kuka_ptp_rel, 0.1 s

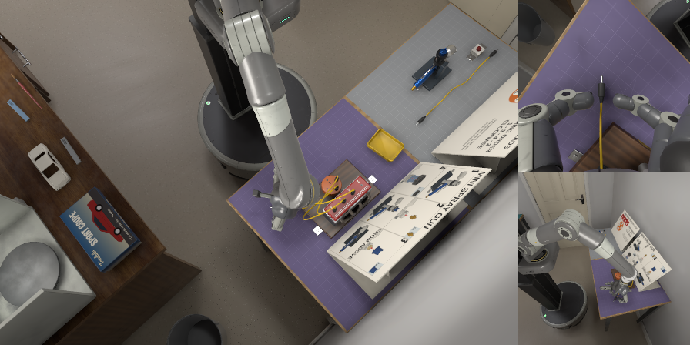R joints 24 55 7 84 -39 62 -154, 595 -245 29, -21 -14 -97, -69 72 5, 26, tips 0 -26 158, 30 124 157, 0 23 160, -30 125 157. Torso joints 841. Base. Camera 903 -377 1388, -30 10 -95, 56 82 -9

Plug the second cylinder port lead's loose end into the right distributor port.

PTP_REL {A1 -0.04, A2 0.51, A3 -0.05, A4 -0.13, A5 0.00, A6 -0.44, A7 0.30}
GRIP(25.9)
